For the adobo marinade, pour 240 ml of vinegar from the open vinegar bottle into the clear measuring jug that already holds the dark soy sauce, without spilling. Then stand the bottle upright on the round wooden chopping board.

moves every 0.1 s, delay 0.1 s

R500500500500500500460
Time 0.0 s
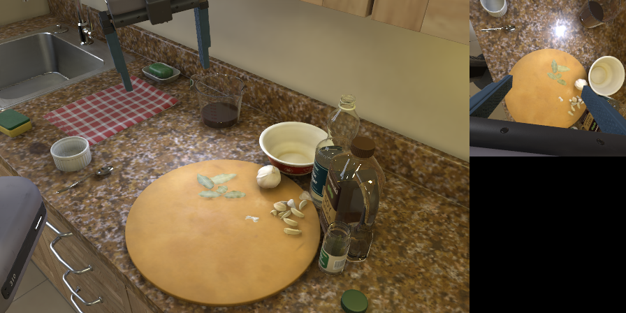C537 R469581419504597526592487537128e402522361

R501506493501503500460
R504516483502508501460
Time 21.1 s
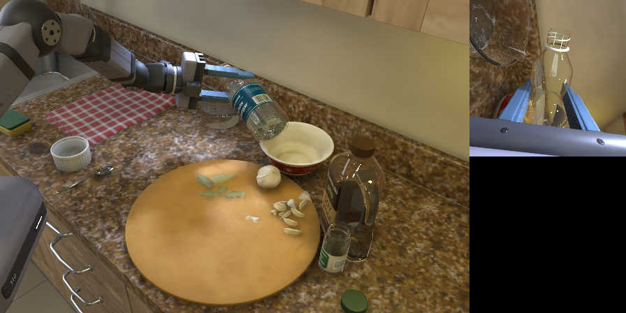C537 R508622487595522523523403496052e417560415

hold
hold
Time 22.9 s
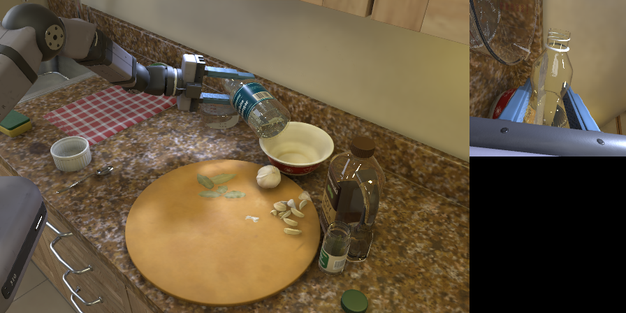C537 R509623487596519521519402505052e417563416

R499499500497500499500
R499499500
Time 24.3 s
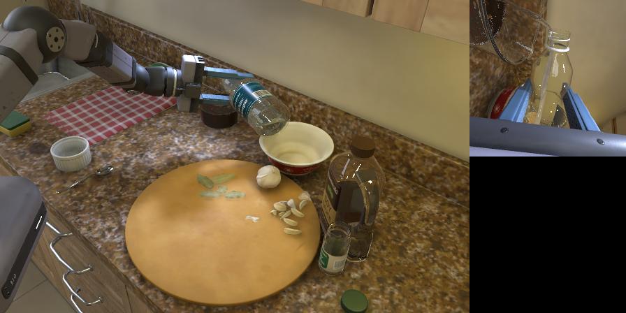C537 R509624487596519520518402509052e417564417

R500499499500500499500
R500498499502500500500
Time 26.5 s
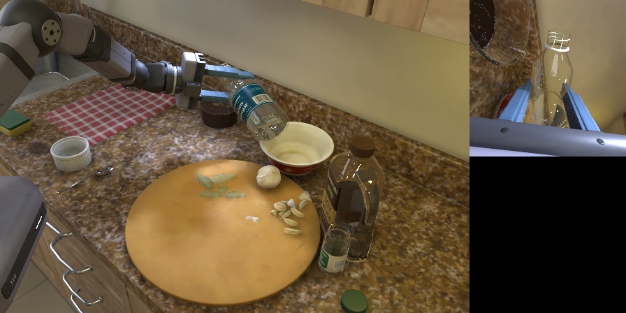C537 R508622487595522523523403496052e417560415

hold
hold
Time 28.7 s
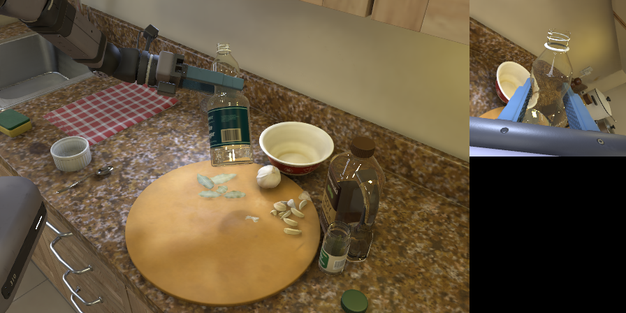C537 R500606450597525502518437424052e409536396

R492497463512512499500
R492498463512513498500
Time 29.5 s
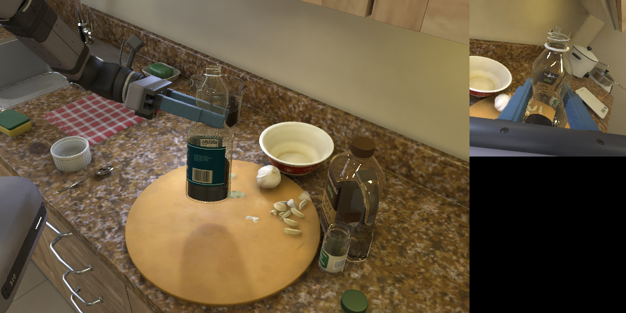C537 R494606421595524479487469406052e406531390

R492505465511512496500
R492506467511511496500
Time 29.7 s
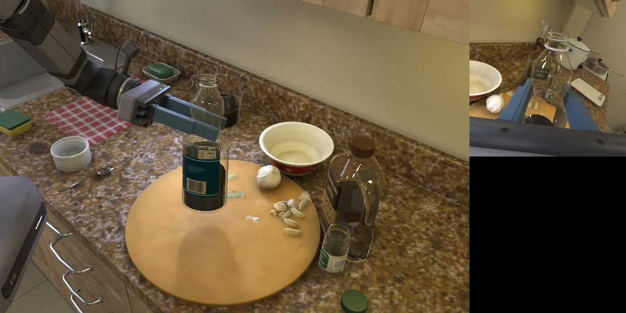C537 R492607411593524471475481405052e406530388

R493508471510510496500
R494511477508509497500
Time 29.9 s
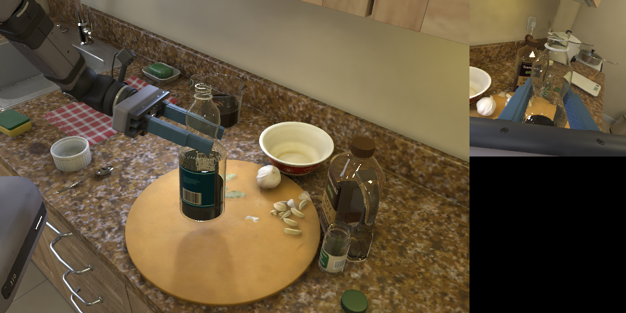C537 R491608406592524467469488406052e406530388

R496515485505506498500
R498518492503503499500
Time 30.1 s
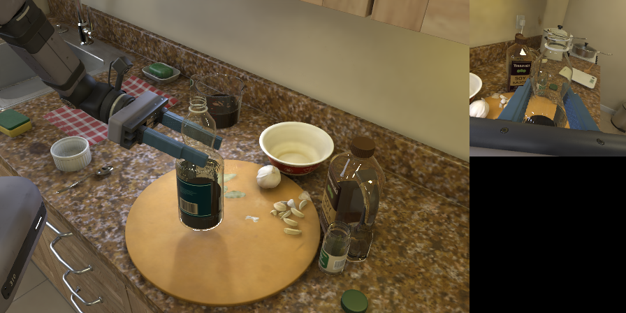C537 R489611401590524463463495407052e407531389

R499515497
R499510499
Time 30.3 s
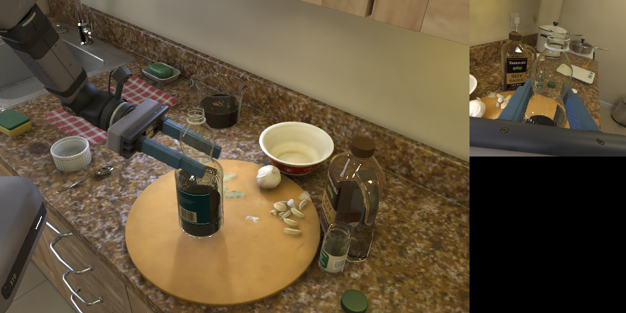C537 R489616399589524461461498408052e409533392

R499504500
R500501500501500501500
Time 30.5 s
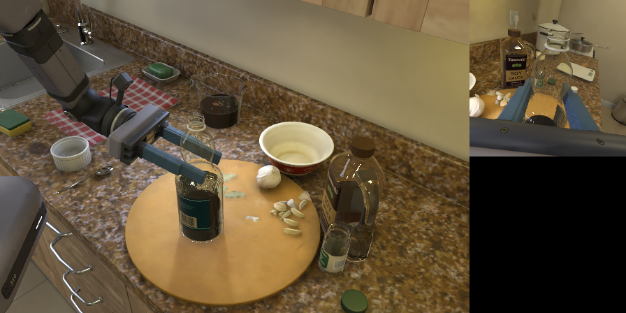C537 R489618398589524461460498408052e409534393

R500499500
hold
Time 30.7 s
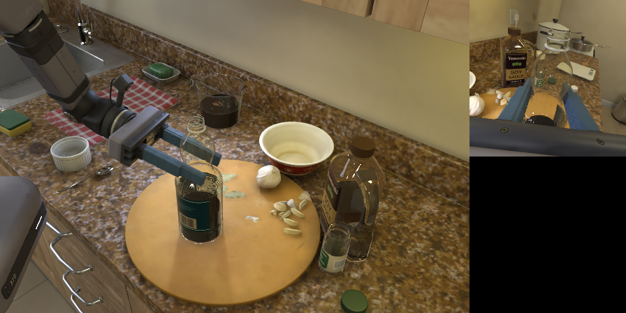C537 R489618398589525461461498408052e409534393

R499500500
R499502500
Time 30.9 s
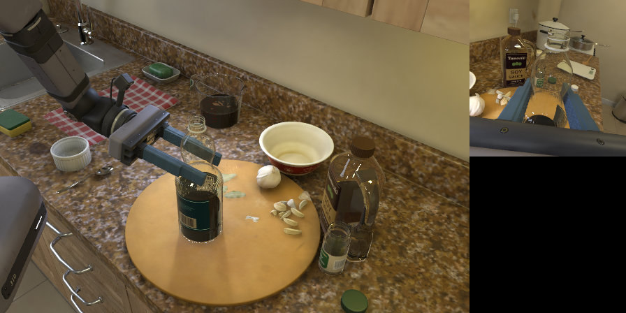C537 R489618398589525461460499408052e409534392

R500503500
R500502500
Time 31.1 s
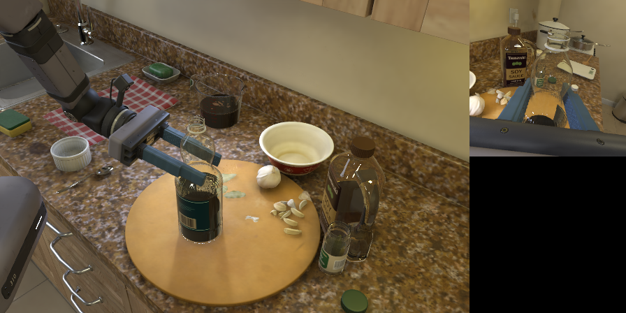C537 R489618398589525461460499408052e410534393

R500499500
hold
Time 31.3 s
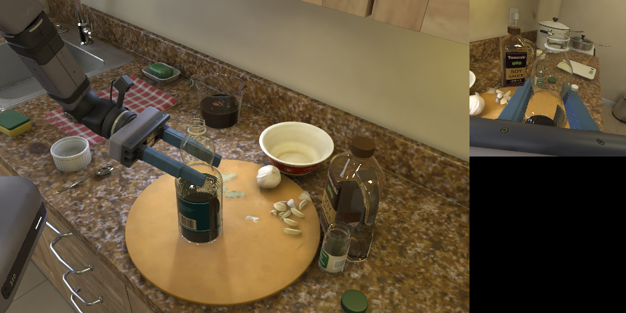C537 R489618398589525461460499408052e410534393

hold
hold
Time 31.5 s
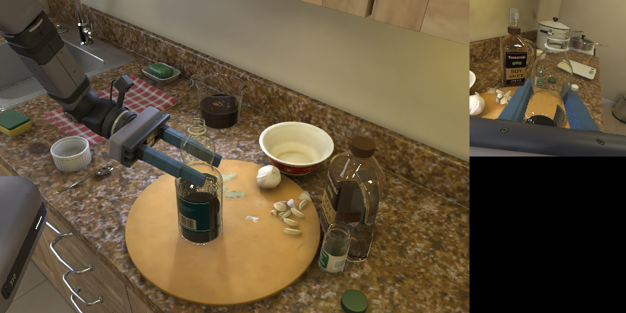C537 R489618398589525461461498408052e410534393

R499499500
hold
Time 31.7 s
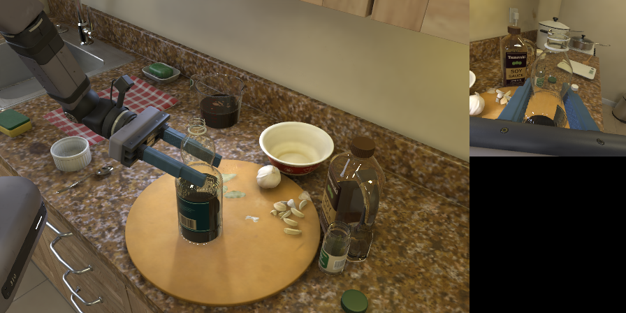C537 R489618398589525461460499408052e410534393

hold
R500500500
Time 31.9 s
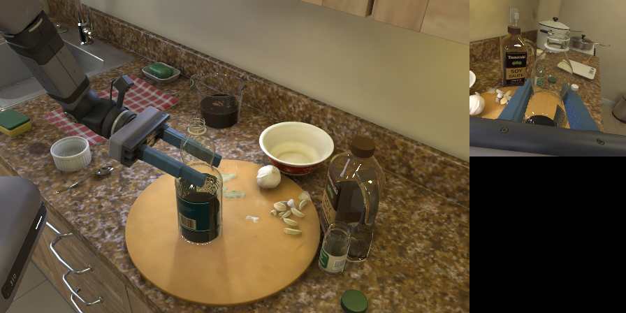C537 R489618398589525461461499408052e409534393

hold
hold
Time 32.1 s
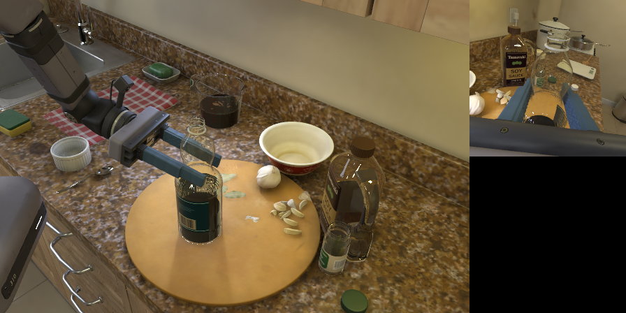C537 R489618398589525461461499408052e409534393

R500501500500500500540
R500501500500500500540
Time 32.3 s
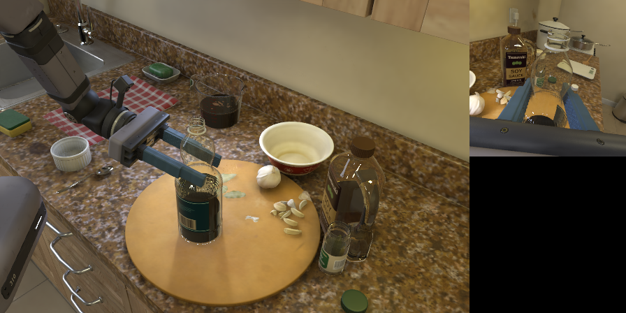C537 R489618398589525461460499408052e410534393

R500501500500500500535
hold
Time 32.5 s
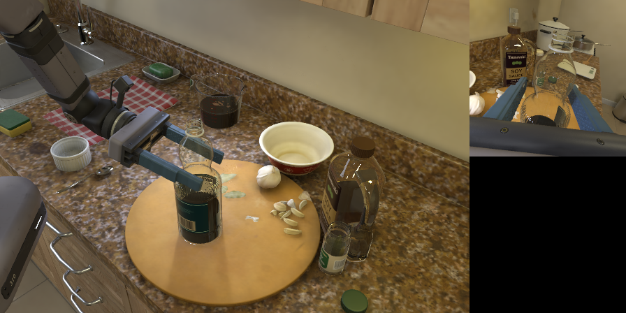C537 R489619398589525461460499408094e410534393

R498496501501500501500
R493486503503500505500
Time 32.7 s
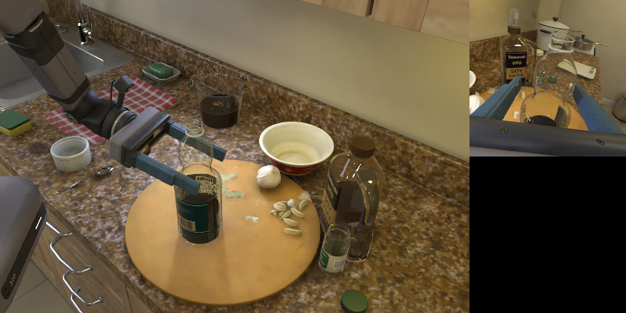C537 R489619398589525461460499408096e410534393

R488476505504500509500
R484470506505499512500
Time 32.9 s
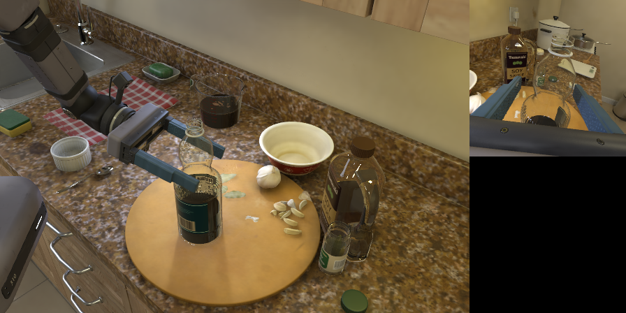C537 R487615399588530462461499408096e405529386

R483471507506498514500
R483474508506497515500
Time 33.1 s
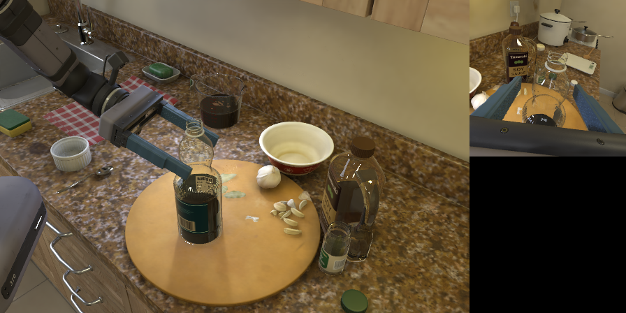C537 R484610400586537464461499408096e403526381

R483476508506497515500
R483477508505497515500
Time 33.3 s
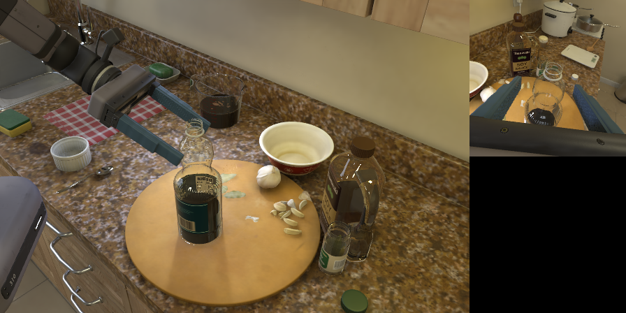C537 R480602403581550469465500406096e396522366

R484479508505497514500
R486481507504497513500
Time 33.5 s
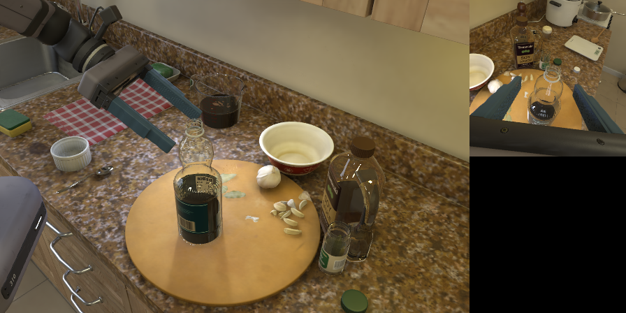C537 R476597404575560474467500406096e393521360

R487483506504497512500
R489485506503497510500
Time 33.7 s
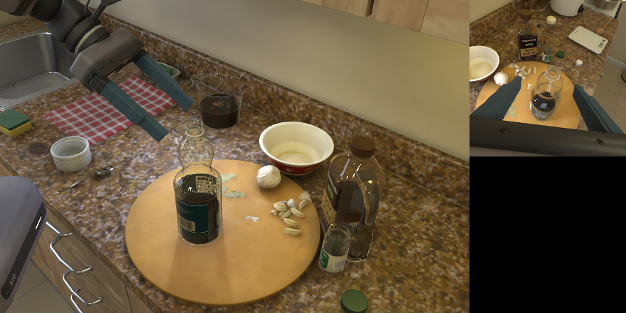C537 R473593406570568477470500405096e391520356

R491489504502498507500
R495494502501499504500
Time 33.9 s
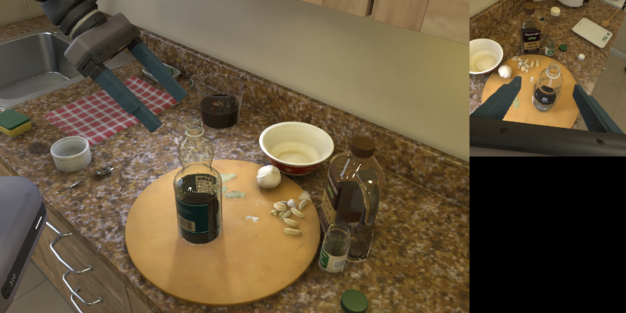C537 R471591407567572480471500404096e391520355

hold
hold
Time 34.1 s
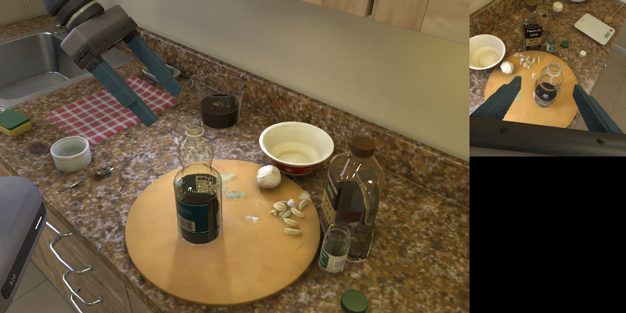C537 R470589407565574481473500404096e390520354

hold
hold
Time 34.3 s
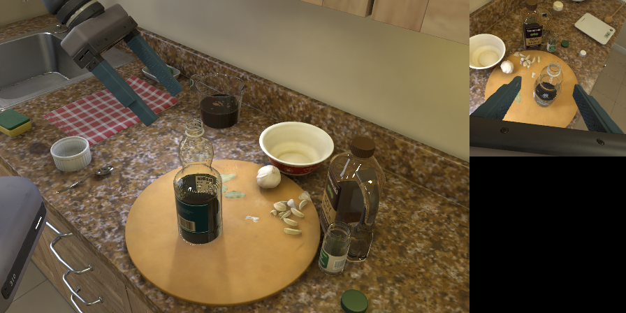C537 R470589407565574481472500404096e390520354

hold
hold
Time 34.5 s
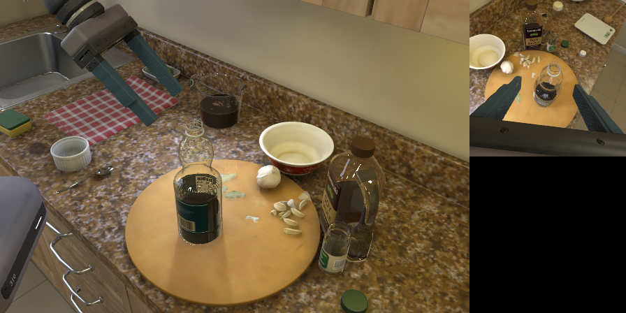C537 R470589407565574481472500404096e390520354

hold
hold
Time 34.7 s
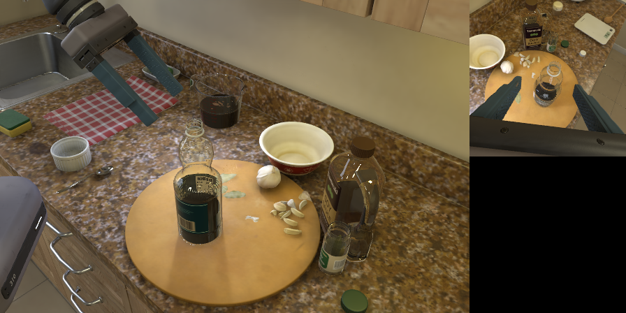C537 R470589407565574481472500404096e390520354

hold
hold
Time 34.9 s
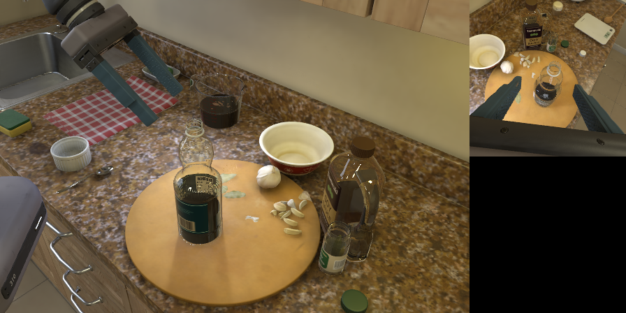C537 R470589407565574481472500404096e390520354

hold
hold
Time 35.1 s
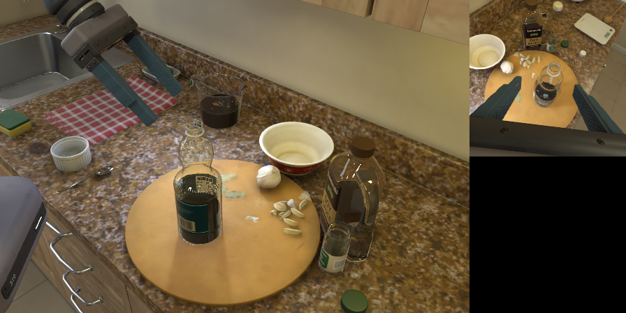C537 R470589407565574481472500404096e390520354

hold
hold
